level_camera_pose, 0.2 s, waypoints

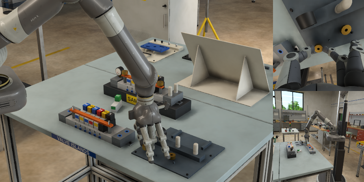R 15 893 1465, 0 100 0, 44 0 -90, 22, tips 0 -24 175, 30 109 170, 0 21 177, -30 99 174. Base. Camera 938, -1 42 91, 100 2 0
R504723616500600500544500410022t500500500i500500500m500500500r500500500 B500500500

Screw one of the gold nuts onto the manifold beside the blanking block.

R499709620500600500569500428008t500513496i500495502m500480492r500495501
